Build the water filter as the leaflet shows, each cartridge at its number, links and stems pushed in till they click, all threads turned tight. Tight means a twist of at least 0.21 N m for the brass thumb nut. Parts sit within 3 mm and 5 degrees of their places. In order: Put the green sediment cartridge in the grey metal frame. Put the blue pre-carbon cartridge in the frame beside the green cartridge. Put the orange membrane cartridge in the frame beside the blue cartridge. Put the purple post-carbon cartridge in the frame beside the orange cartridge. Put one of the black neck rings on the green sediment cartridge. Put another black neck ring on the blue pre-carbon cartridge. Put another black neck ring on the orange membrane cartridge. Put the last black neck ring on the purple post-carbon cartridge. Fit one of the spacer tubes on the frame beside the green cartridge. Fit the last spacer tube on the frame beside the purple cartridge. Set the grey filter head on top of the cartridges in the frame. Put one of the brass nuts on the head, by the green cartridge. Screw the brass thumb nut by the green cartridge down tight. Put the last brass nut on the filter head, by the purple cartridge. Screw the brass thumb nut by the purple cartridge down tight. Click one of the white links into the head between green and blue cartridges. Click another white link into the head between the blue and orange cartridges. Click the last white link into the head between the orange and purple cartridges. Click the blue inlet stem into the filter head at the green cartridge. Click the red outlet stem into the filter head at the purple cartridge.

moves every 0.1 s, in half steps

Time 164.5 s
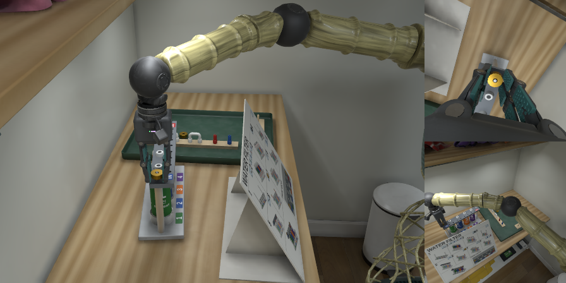C528 R470637470500600500400500495027e554573554

hold
hold
R500504500500532500500
R500502500500564500500
R500502500500586500500e502494498
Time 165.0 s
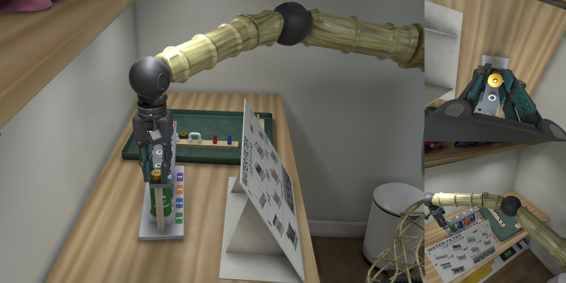C528 R470637470500600500401500517027e555572554

R500500500500598500500
R500500500500602500500e503490495
R500500500500604500500
R500500500500604500500e503488495
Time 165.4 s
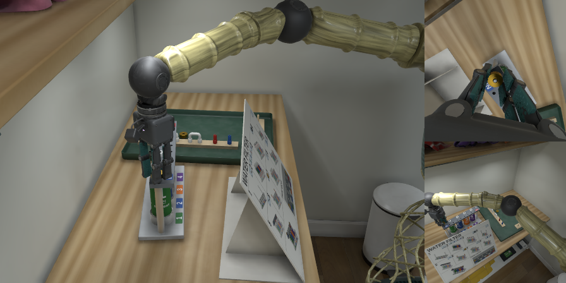C528 R470638470501600500440500580027e555570553

R500500500500602500500
R500500500500602500500e503488495
R502500500500604500500
R502500500500602500500e503488495
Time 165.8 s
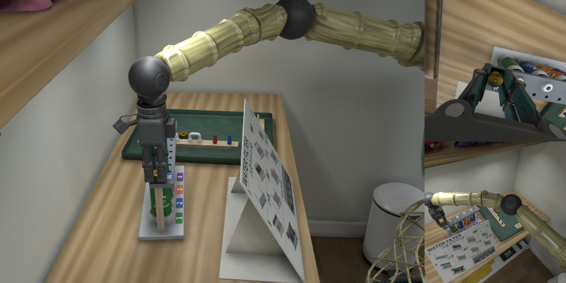C528 R470638470501600500502500600027e556567552

R502500498500604500500
R502500498500604500500
R502500498500604500500e504486491
R502500498500608500500
